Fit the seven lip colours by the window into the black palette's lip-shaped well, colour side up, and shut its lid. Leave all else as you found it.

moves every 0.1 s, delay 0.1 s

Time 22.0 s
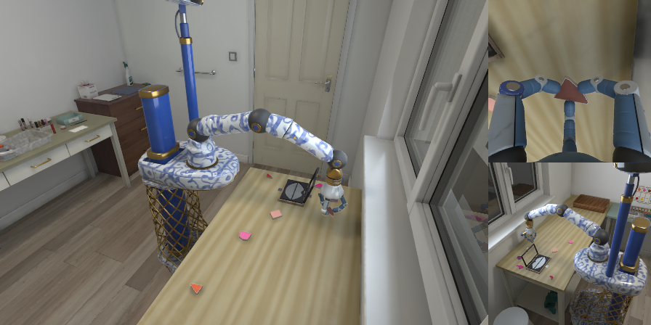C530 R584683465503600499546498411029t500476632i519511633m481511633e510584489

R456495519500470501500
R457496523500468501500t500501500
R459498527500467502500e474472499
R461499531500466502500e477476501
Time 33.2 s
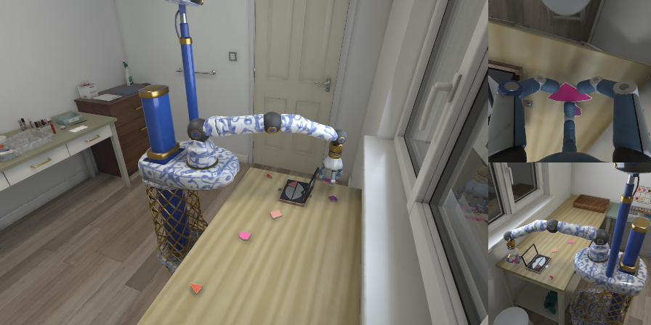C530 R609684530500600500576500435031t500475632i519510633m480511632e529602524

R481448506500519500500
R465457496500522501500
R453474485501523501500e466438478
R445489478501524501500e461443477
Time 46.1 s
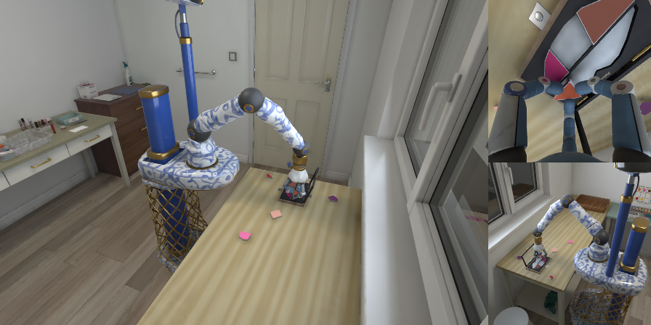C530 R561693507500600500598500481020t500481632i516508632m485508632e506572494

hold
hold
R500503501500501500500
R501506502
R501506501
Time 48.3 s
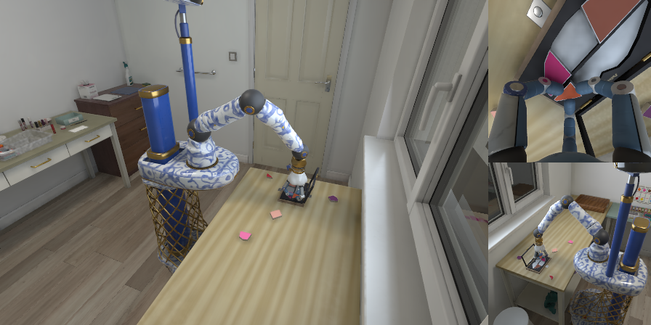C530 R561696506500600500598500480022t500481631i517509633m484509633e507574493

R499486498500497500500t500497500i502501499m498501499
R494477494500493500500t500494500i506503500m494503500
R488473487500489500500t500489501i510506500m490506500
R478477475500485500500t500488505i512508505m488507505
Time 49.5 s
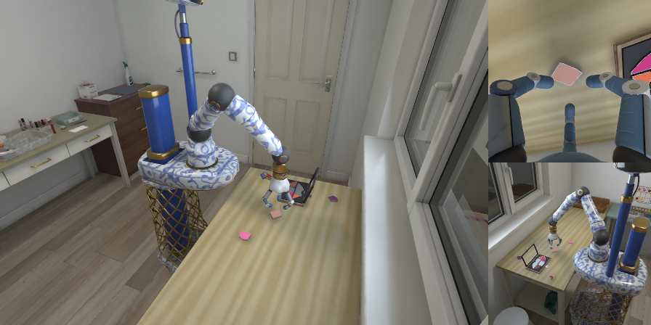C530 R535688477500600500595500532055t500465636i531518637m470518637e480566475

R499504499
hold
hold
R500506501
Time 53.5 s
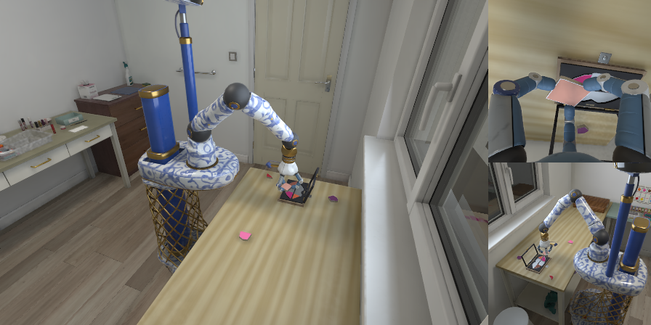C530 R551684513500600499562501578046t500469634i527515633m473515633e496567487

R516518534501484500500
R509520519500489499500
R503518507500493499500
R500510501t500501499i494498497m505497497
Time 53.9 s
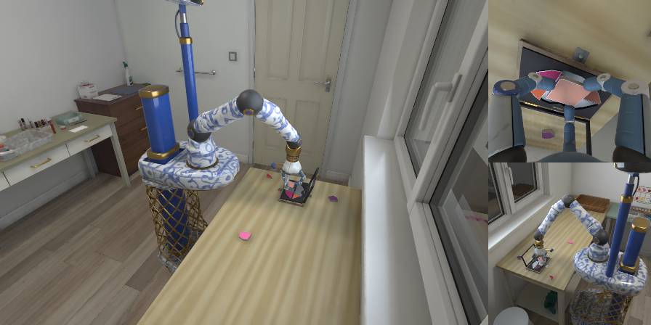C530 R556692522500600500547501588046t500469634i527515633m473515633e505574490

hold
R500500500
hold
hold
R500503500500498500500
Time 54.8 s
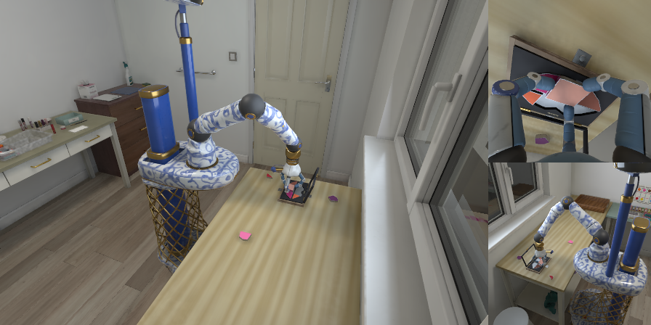C530 R556696523500600500544500590046t500468633i526515632m473514632e507577490

R500504500
R500504500
hold
R501503500t500501502m506499498
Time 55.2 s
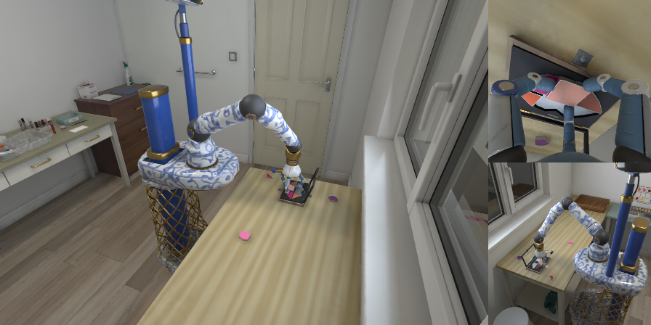C530 R556696522500600499544501590046t500469632i526515632m473514632e507577490

hold
R501503499
hold
hold
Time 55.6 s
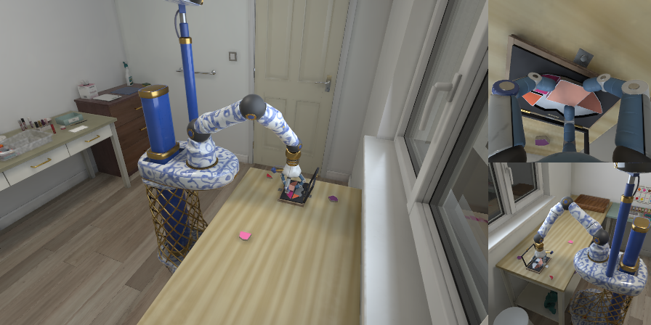C530 R556696522500600499544501590046t500469632i526516632m473515632e507578490

hold
R500504501
hold
hold
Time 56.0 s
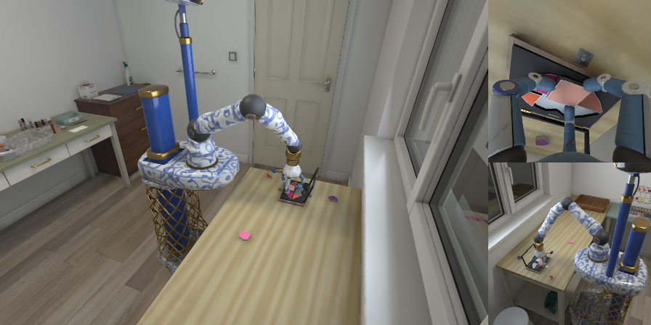C530 R556696522500600499544501590046t500469632i526516632m473515632e507578490

R499502501t500500501i497498499m503499499
R499500501t500501500i499500500m501500500
R500500500t500499501i501501500m499500500
R501499500501501500500i501501501m499501501
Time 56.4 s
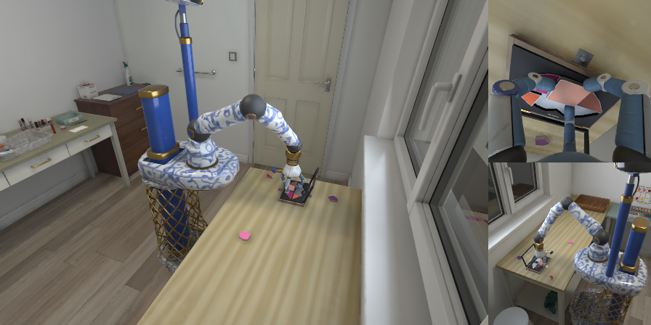C530 R556696522500600499544501590047t500469632i527516633m473516633e507577490

R502499500m499501501
R502499500500501500500
Rm500500501
R500499500
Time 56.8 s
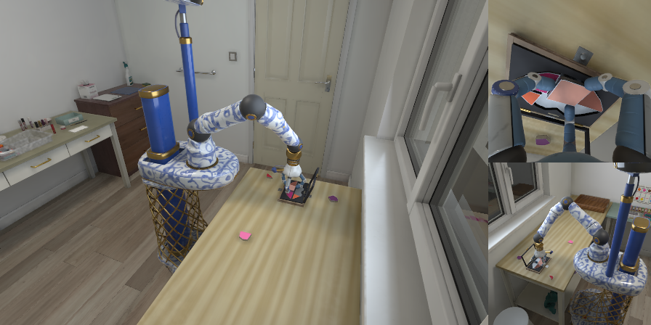C530 R557696522500600500545501589049t500468633i528517633m471517634e507578490

Rt500499501i501500501m499500501
hold
Rt500498501
Rt500499501
R499500500
R498501501t500499501
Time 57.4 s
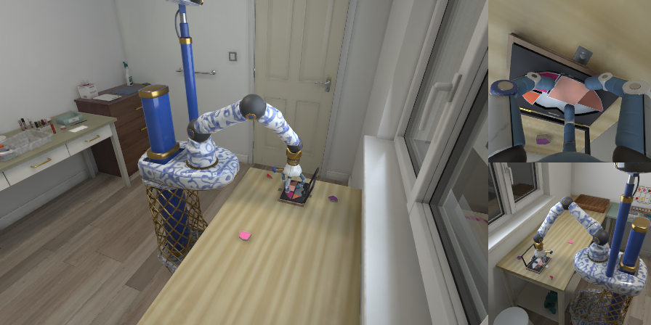C530 R557696522500600500545501589051t500467634i529517634m471517635e507577490

R498501501
R498501501
R498501501t500498501
R499501500
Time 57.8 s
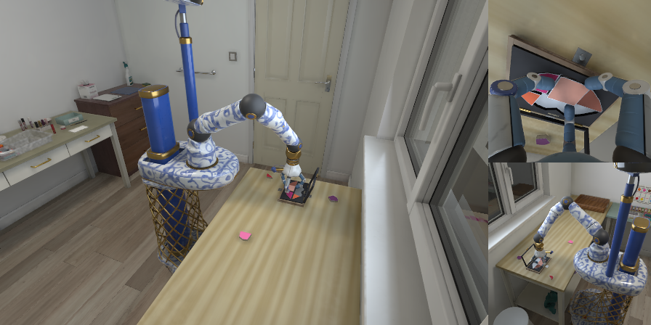C530 R556696523500600500545501589051t500467634i529517634m471517635e507577490

R501501499t500498502
R502501499t500498502
R503501499
R503501499
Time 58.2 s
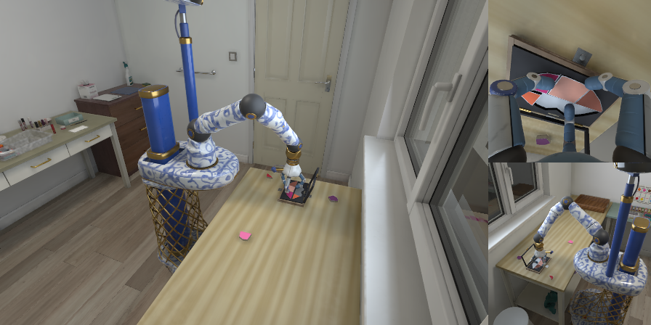C530 R557696522499600499545501589051t500467634i529517634m471517635e507577490

R503501499
R501501500
R499501500t500498501
R498501501
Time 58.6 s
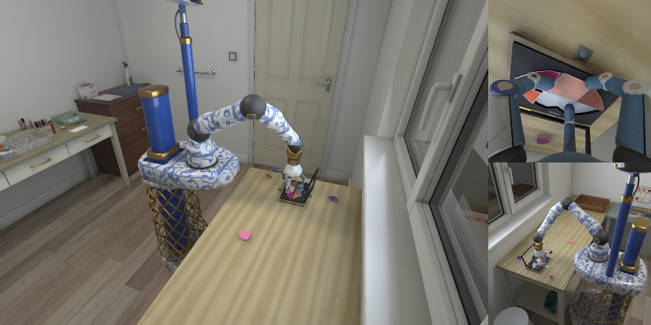C530 R557696522500600499545501589051t500466634i529517634m471517635e507577490

R498501501
R499499500t500499500
R499496500
R499491500
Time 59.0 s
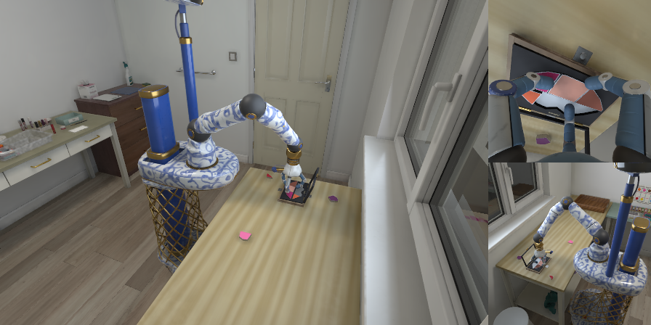C530 R557695522500600500545501589052t500465635i529517634m471517635e507577490

R500487500t500501500
R500491500
hold
hold
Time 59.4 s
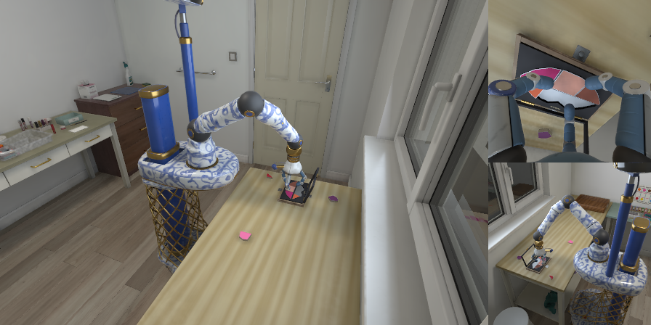C530 R557691522500600500545500589051t500466635i529517634m471517635e505574490

R499492502500499500500t500503498i498499498m503499498
R495483506500496500500t500505498i496498498m505498498
R485482519500492500500
R475485533500488500500i496498499m503498499e492484509
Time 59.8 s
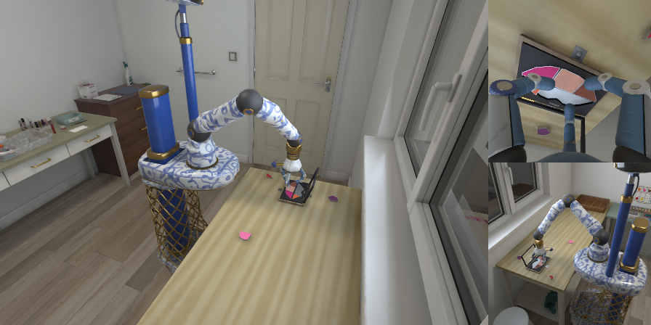C530 R555687525500600500542500591045t500470633i527515633m474515633e503570492

R467491543500485500500i496497500m504497500
R463497547500483500500t500501500i496498500
R462502549500483500500
R466507545501486501500t500502500i499500500
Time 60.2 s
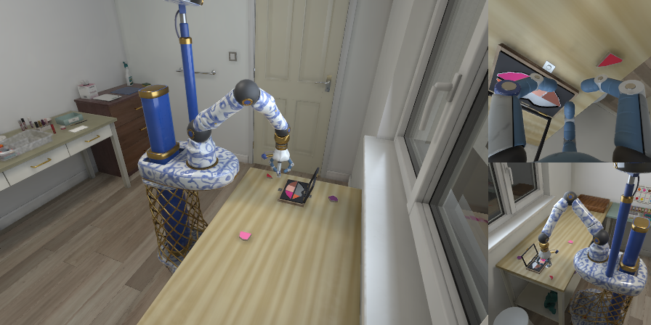C530 R538684546501600499516501599037t500472633i522513633m478513633e503563501

R476513532501489501500t500504499i497498498m503498498
R486517517501493501500t500502500i500499500m501500500e514510510
R493512507501496501500i498499499m502499499e510509503
R498504502500499500500t500502499i496498499m504498498e504504500
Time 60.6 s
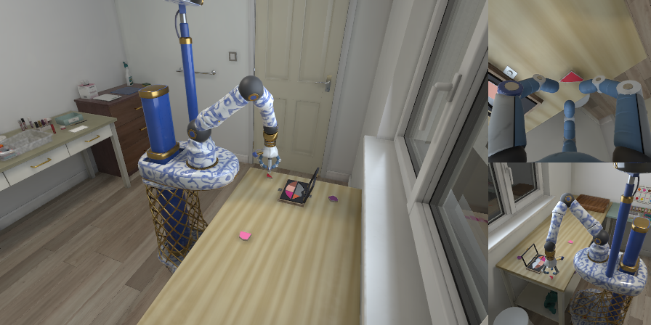C530 R531689556500600500505500600033t500474632i521512632m479512632e508566507

Rt500501500i501501500m499501500e500501500
Ri502501501m498501501
R500501500
R501506500
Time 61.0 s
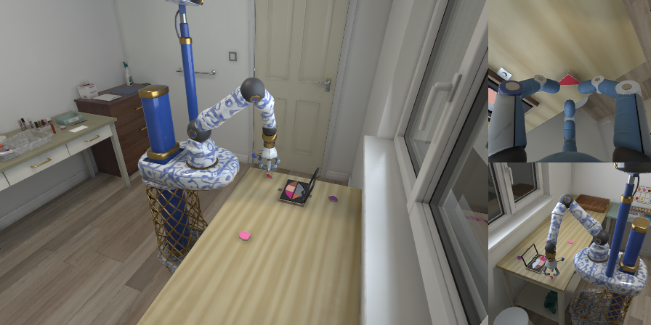C530 R531690556500600500505500600032t500475632i521512632m479512632e508566507

R501512500500499500500
R501518500
R501520499
R501516499
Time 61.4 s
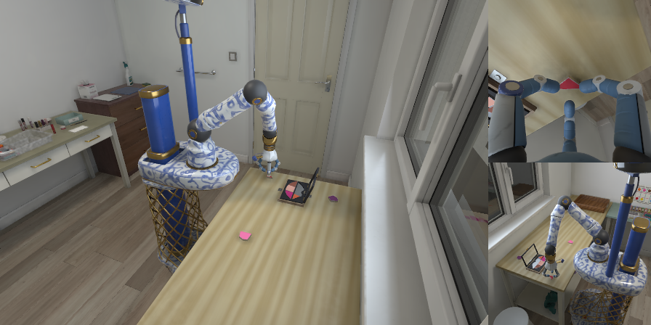C530 R531696556500600500504500600033t500475632i521512632m479512633e512571509

R501510500
R500505500
R500501500500499500500
R500500500
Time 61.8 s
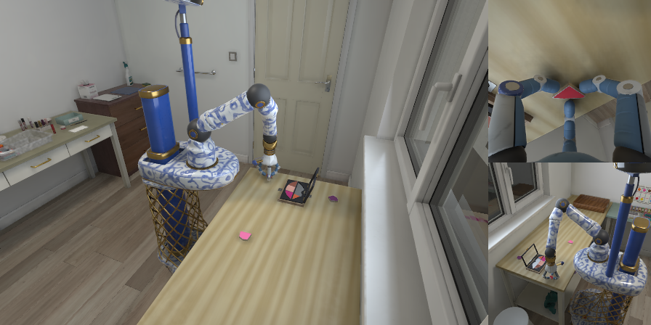C530 R531700556500600500503500600033t500475632i521512632m479512633e514573510

hold
Rt500503500i498499500m502499500
Rt500505500i496498500m504498500
Rm504498500
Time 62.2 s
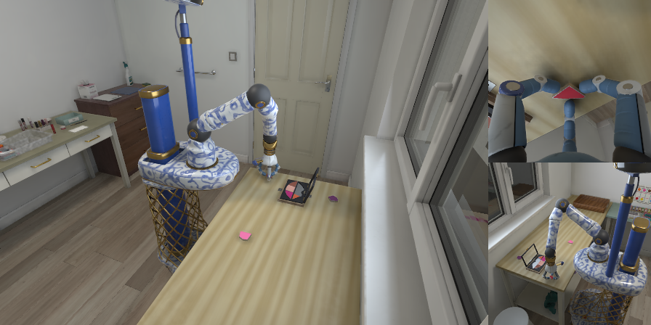C530 R531700556500600500503500600029t500478632i520512632m480511633e514573510

Rt500504500i496498500m504498500
Rt500503500i496498500m504498500
Rt500503500i496498500m504497500
Rt500503500i496497500m504497500
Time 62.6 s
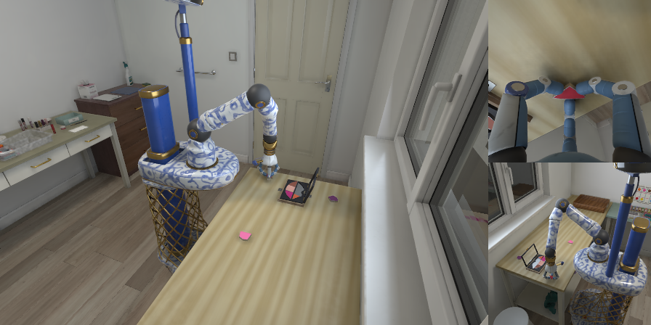C530 R531700556500600500503500600020t500482632i516509633m484509633e514573510

Rt500499500i499499499m501499499
Rt500501498i497498497m504498497
hold
Rt500503499i496498498
Rt500503499
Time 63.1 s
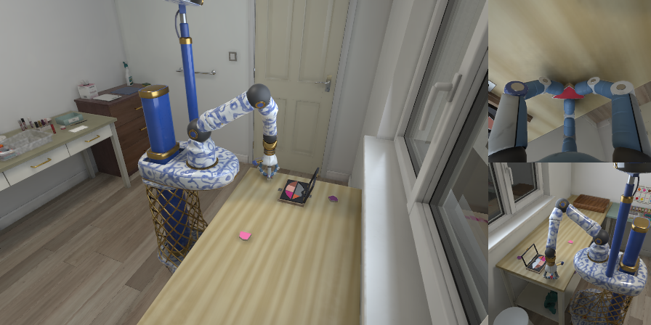C530 R531700556500600500503500600020t500481632i516508632m485508632e514573510

hold
hold
R500492500
R501484499500501500500
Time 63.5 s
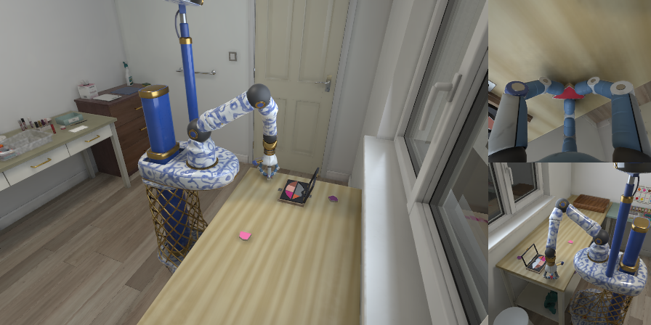C530 R531700556500600500503500600019t500482632i516508633m485508632e513572509

R505474496500502500500
R511468492500503500500
R524471483500504500500e485493479
R537478475500505500500
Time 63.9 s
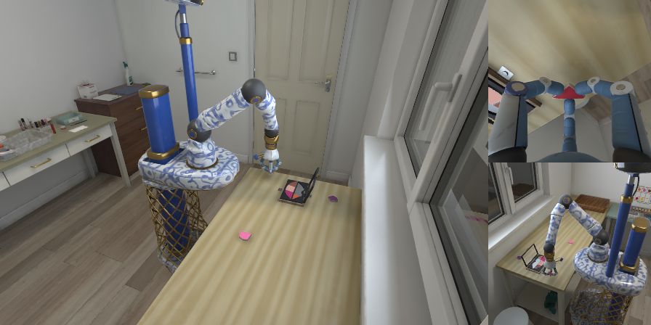C530 R535688553500600500506500600019t500482632i516508633m485508632e506566504

R544488470500505500500
R545496469500505500500
R546501468500506500500
R545505469500506500500e511524487
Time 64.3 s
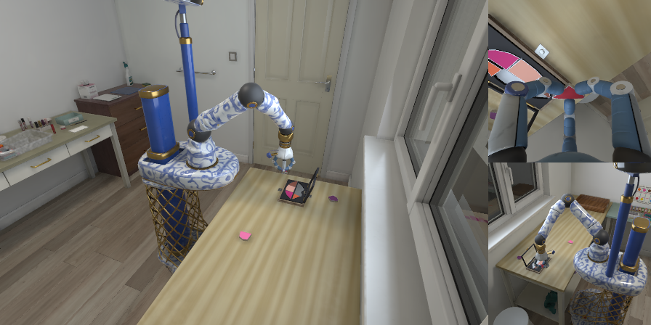C530 R554683540500600500514500599019t500482632i516508633m485508632e507572496

R538513474500505499500e513526490
R528520480500504499500
R516521489499503499500
R506518496499502499500
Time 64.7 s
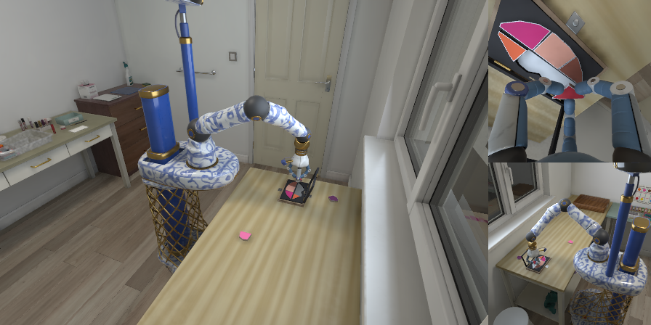C530 R569691530499600500521500598019t500482632i516508633m485508632e513583493

R501510500
hold
hold
hold
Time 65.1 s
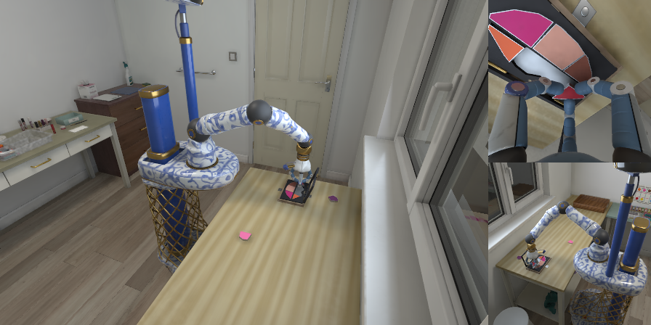C530 R570693530500600500522500598019t500482632i516508633m485508632e514584494

R500503501499500502500
R500505501498501505500
R500506501498501504500
R500505501
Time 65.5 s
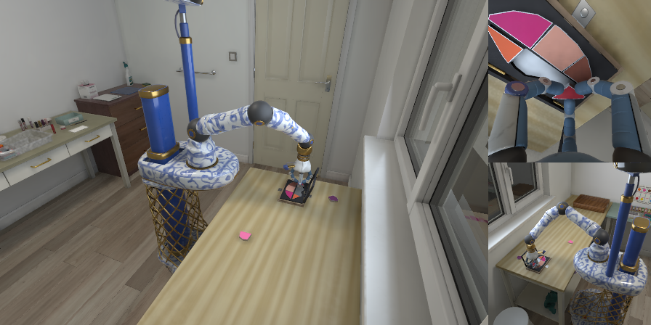C530 R570695530495600498523503597019t500482632i516508633m485508632e516586495

R500503501
R500503501
R500502502
R500501502
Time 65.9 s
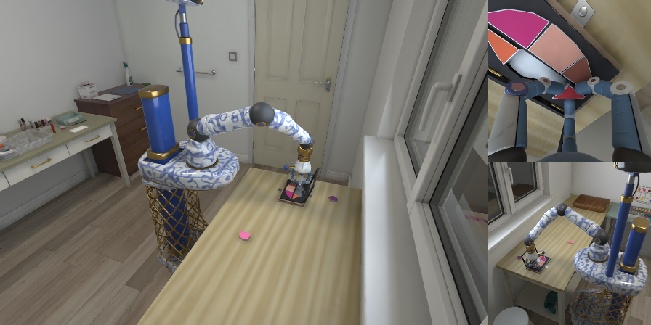C530 R570696530495600498523503597019t500482632i515508632m485508632e516587496

R500501503
R500501503
R500501503t500503498i495499498m503498499
hold
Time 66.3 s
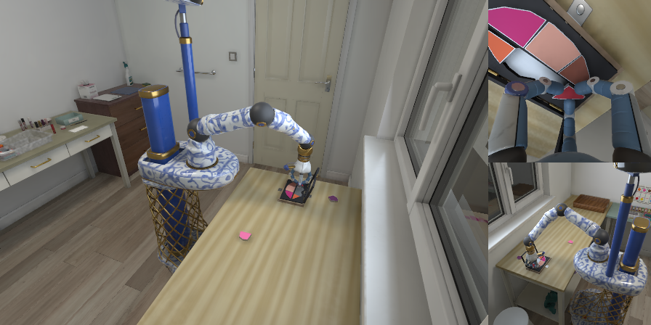C530 R570696531495600498523503597019t500482632i515508632m485508632e517587497

R500501501
R500501501
hold
hold
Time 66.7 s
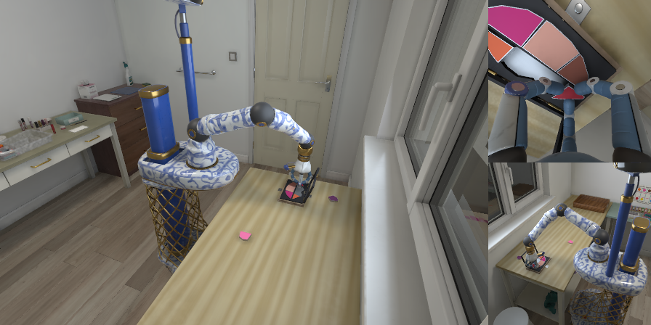C530 R570696532495600498523503597019t500482632i515508632m484508633e517587497

hold
Rt500502499i498500499m502499499
Rt500501500i499500500m501500500
Rt500499500i501501500m499501500
R500499501t500498500i502501500m498501500
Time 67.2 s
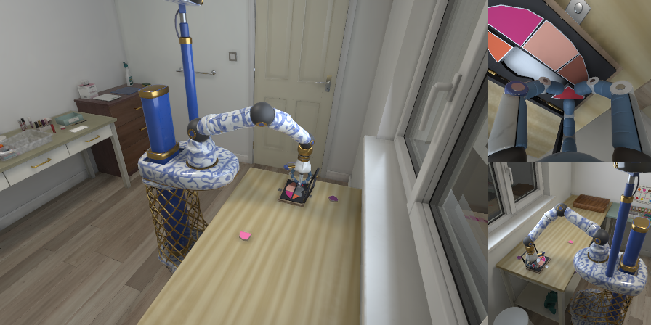C530 R570696532495600498523503597020t500481633i515508632m484508633e517587497

R500492501t500497500i503502500m498501500
R499483500500501500500t500497500i503502500m497502500
R499472499500506500500t500492500i507505501m493505500
R501462499500513500500t500488501i511507502m489507501e488479499
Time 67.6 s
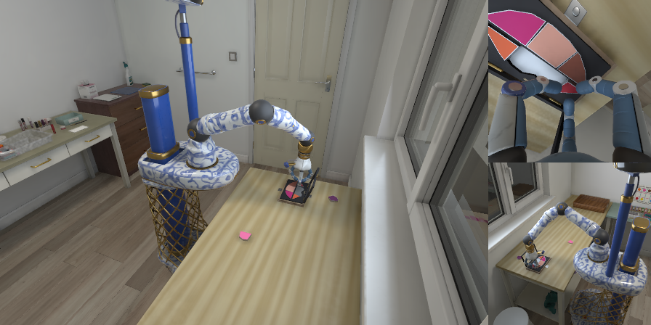C530 R570687532495600498529503596033t500474633i521511632m479512633e515582497

R504453497500519499500t500490502i510506503m490506502e486476501
R509449492499523499500t500494502i507504502e485475503
R519454485499525499500m497502501
R530463478500528499500
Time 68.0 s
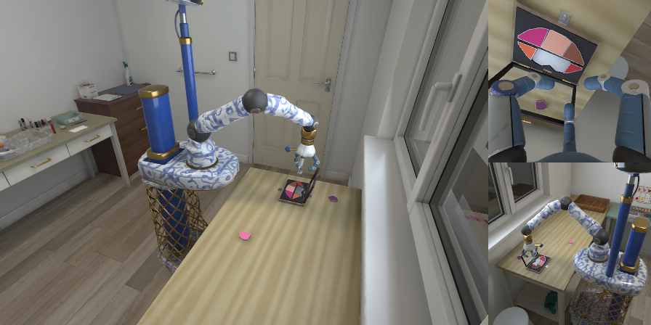C530 R576666527497600498562503579051t500466635i529516635m471516635e509573498

R538477471500530499500
R542490468500531499500
R544502467500531499500
R543512467500530499500
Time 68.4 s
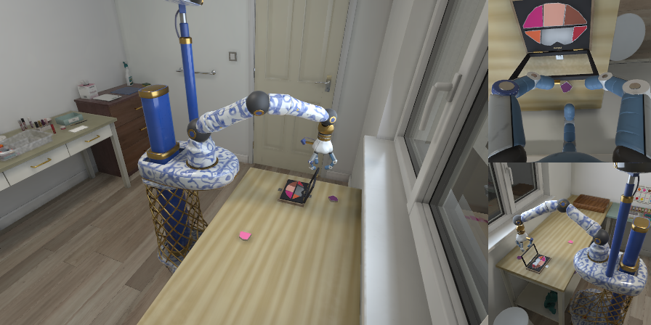C530 R593662515497600500588502547051t500466635i529516635m471517635e516581502

R537527471499528498500
R530539477499526498500
R519545485499523499500
R510547492499520499500
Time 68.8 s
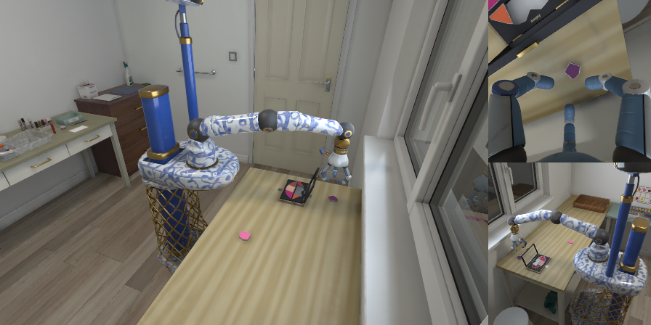C530 R606677505498600501600502509052t500466635i529517635m471517635e526603508

R504540497499513498500
R501529499499506499500
R500514500
R500505501500501499500
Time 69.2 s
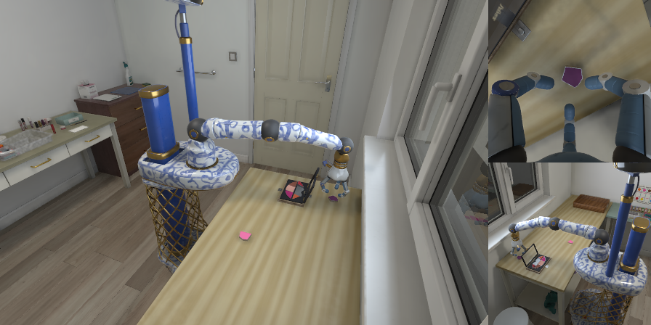C530 R607690504500600500600500496052t500466635i529516635m471517635e528610508

hold
hold
R501506500
R502513500500501500500
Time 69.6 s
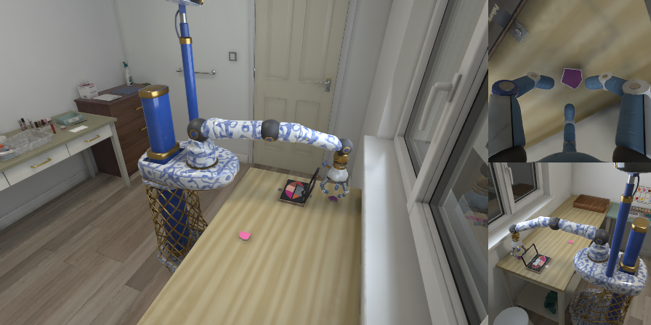C530 R607692504500600500600500495052t500466635i529516635m471517635e527610508

R503518501500502500500
R502520501500502499500
R501517501499502499500
R500511500
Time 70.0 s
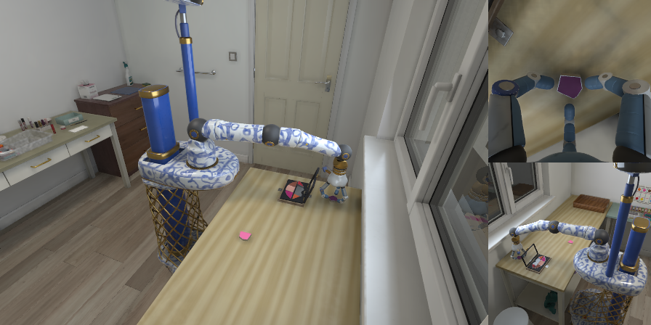C530 R608699505501600500600499492052t500466635i529516635m471517635e528616510

R501505500
hold
R500500500
hold
Rt500504498i497499498m503499498
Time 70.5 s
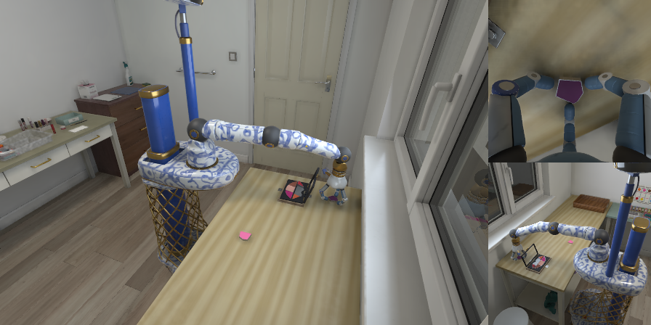C530 R608700505501600499600499492052t500466635i529516635m471517635e529618511

Rt500506498i496498498m505498498
Rt500505498i496498498
Rt500502499i497498499m503498499
Ri495497500m505497500
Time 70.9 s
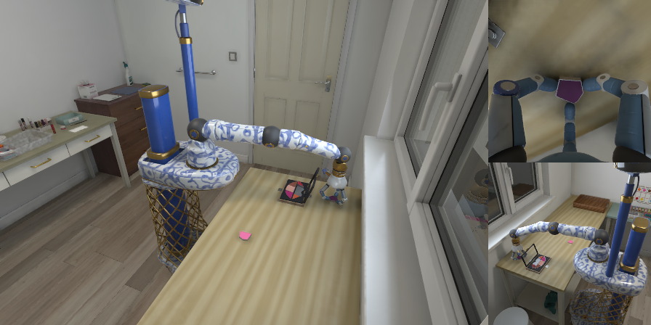C530 R608700505501600499600499492041t500472633i525514633m475514633e529618511

hold
Rt500496501i496498500m504497500
Rt500503499i498499498m502499498
Rt500506498i496498497m503498497
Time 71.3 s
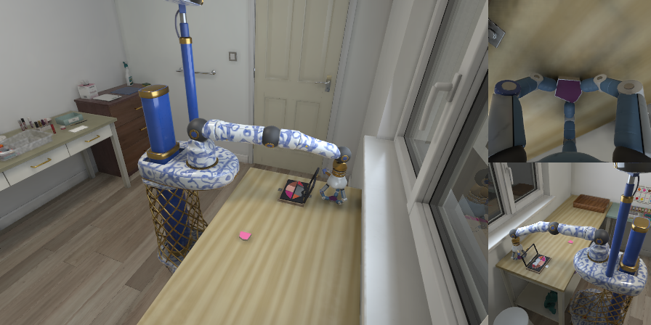C530 R608700505501600499600499492039t500470633i523513633m477512633e529618510

hold
Rt500503499
Ri497498499
Rt500503499
Rm504499499
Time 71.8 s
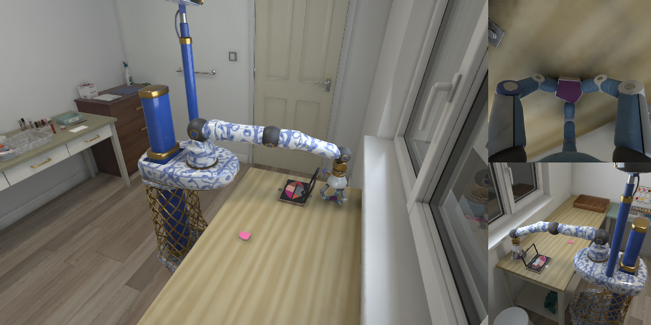C530 R608700505501600499600499492037t500472633i523513632m477513632e529618511

Ri496498498
hold
hold
Rm504498498
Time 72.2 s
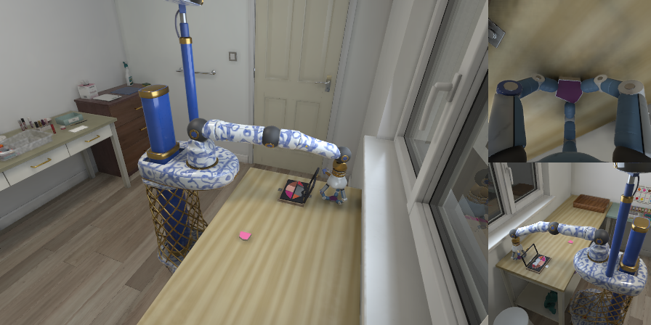C530 R608700505501600499600499492037t500473633i523513632m478513633e529618511

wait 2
R500492501
R500481501
R500468500501503500500e497481494
R499457499501506500500e496475492
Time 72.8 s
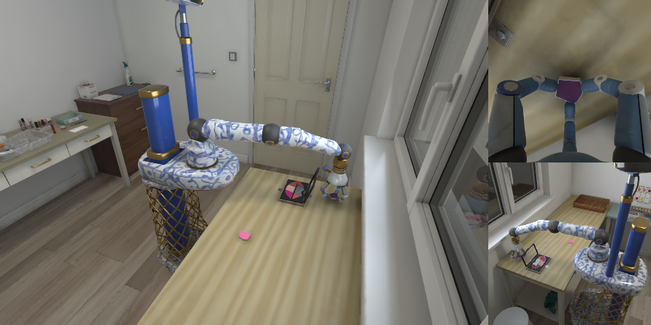C530 R608692505501600500600499490037t500473633i523513632m478513633e528612509

R495448501500508500500
R490443502500509501500
R477448504500510501500
R463459506500511501500
